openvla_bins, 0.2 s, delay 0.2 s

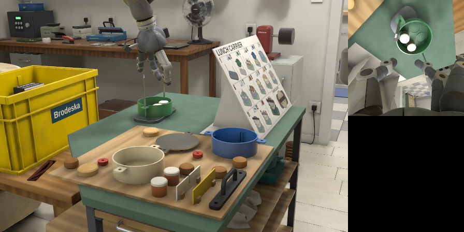R -41 -137 1334, 26 86 45, -44 -30 84, 46, tips 0 -36 176, 30 125 157, 0 34 178, -30 124 157. Base. Camera 415, -2 -95 -30

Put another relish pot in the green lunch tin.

131 136 84 127 98 119 78 128 128 128 128 128 128 128 128 128 128 128 128 128 128 128
